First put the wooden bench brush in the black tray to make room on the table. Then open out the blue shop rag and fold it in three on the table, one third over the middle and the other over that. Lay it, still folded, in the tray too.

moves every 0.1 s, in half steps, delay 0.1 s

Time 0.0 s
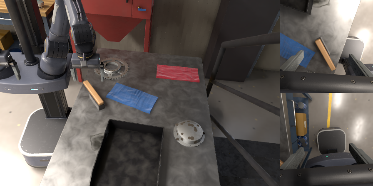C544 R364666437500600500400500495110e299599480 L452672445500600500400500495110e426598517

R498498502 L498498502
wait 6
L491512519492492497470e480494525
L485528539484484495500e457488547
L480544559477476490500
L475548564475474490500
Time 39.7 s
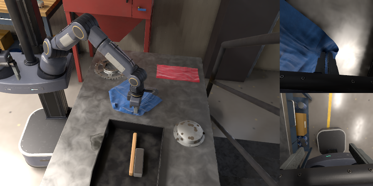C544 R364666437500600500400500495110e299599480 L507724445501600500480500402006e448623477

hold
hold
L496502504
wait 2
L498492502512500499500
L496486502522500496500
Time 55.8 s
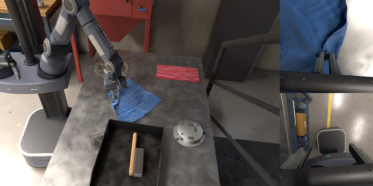C544 R364666437500600500400500495110e300599480 L479724469500600500404501473012e437605497

L498502502500500500494
hold
hold
L498500502
hold
L498502502
hold
hold
hold
L498500502
hold
hold
L498502502
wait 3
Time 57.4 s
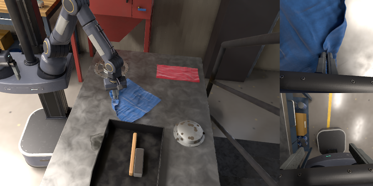C544 R364666437500600500400500495110e299599480 L479724469500600500404500473003e437605497

L498500502
hold
L498502502
hold
hold
hold
hold
L498500502
hold
hold
L498502502
hold
hold
hold
L498500502
hold
L498502502
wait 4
L498500502
hold
hold
L498502502
hold
hold
hold
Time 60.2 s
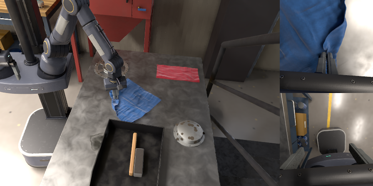C544 R364666437500600500400500495110e299599480 L479724469500600500404500473003e437605497

L498500502
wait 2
L498492502501500492500
L498484502503500482500
L496480502505500480500
L498482502505500484500
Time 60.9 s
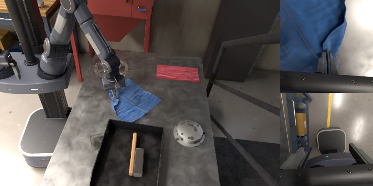C544 R364666437500600500400500495110e299599480 L479722469509600502404509474003e434604498

L500488502503500490500
L498496502
hold
hold
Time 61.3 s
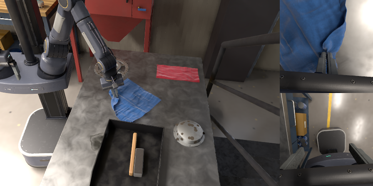C544 R364666437500600500400500495110e299599480 L479720469514599504405515474003e432602499

hold
hold
L498498500
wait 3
L496504502497500508500
L494510500495500516500
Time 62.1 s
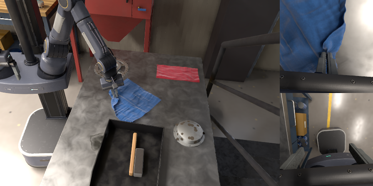C544 R364666437500600500400500495110e299599480 L479720468513599504404514474003e433603499

L494510502495500518500
L494508502495500518500
hold
hold
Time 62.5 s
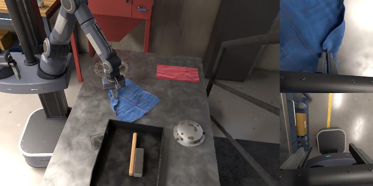C544 R364666437500600500400500495110e299599480 L478723468500600500404501473003e436604498

hold
hold
L498498502500500500513
hold
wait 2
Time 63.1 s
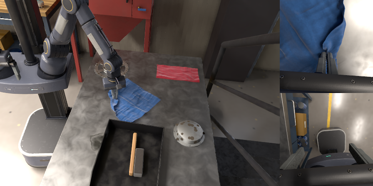C544 R364666437500600500400500495110e299599480 L478723468500600500404500473004e436604498

hold
hold
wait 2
L506476498
L512454497
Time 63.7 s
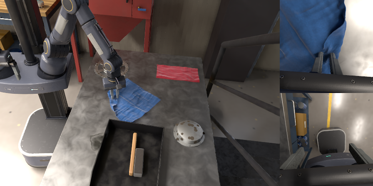C544 R364666437500600500400500495110e299599480 L478723468500600500404500473016e436604498

L520450495
L525460494
L516478495
hold
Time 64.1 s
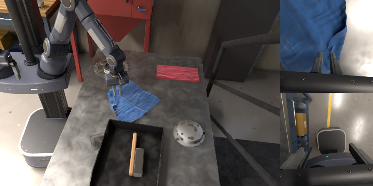C544 R364666437500600500400500495110e299599480 L483713466500600500404500473016e434603501

hold
hold
L487508487500506500540
L474520472500510500540
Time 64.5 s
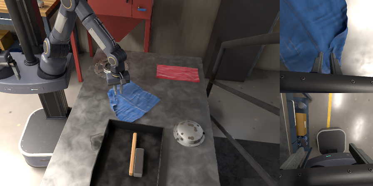C544 R364666437500600500400500495110e299599480 L483713466500600500403500474016e434603501

L468528466500512500540
L468530468500514500540
L479528482500508500540
L492524495498504500533
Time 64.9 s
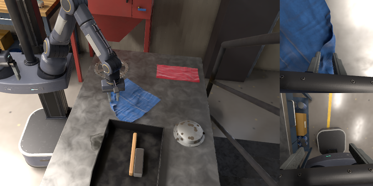C544 R364666437500600500400500495110e299599480 L477720459500600501401500483036e435605496

L498516502
L498512502
hold
hold
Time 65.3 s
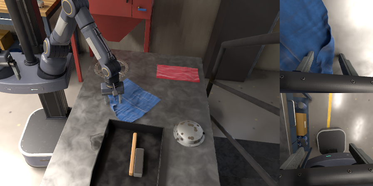C544 R364666437500600500400500495110e299599480 L476723459500600500401500484061e437606494

hold
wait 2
L484498501
L470498498
L462498497
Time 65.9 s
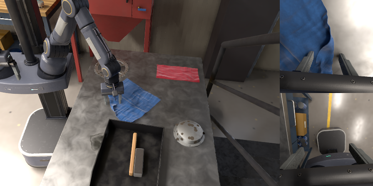C544 R364666437500600500400500495110e299599480 L475723459500600500401500484061e436606494

L462498497
L466498498
L468498498
L478498498
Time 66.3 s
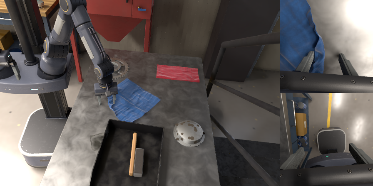C544 R364666437500600500400500495110e299599480 L467723458500600500401500484061e433604495

hold
hold
hold
L484498503
L470498504
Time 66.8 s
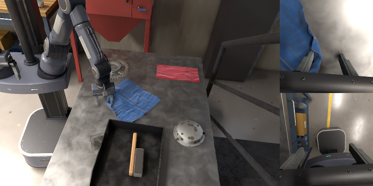C544 R364666437500600500400500495110e299599480 L465723457500600500401500484061e433604495

L464498503
L462498505
L466498506
L470498506
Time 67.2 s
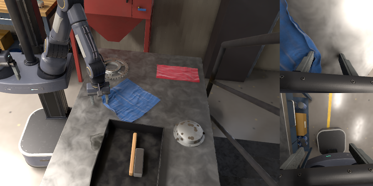C544 R364666437500600500400500495110e299599480 L458723458500600500401500484062e431602497

L482498505
hold
L498498504
hold
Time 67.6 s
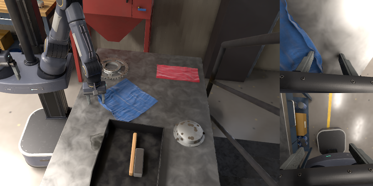C544 R364666437500600500400500495110e299599480 L454723458500600500401500484061e430601498

hold
hold
L486472505
L475442508500498500500
L492418505500494500500
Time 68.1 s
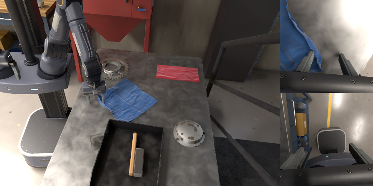C544 R364666437500600500400500495110e299599480 L453721459500600500401500484061e429600501

L516406501500490500500
L538418505500480500500
L547438513500468500500
L551450520500462500500
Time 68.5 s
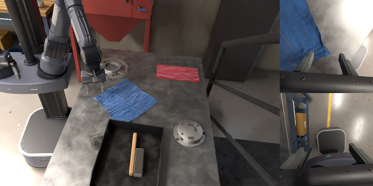C544 R364666437500600500400500495110e300599480 L456703460500600500403500475061e426598515

L553448522500462500500
L551448520500462500500
L549450519500464500500
L539458515500470500500
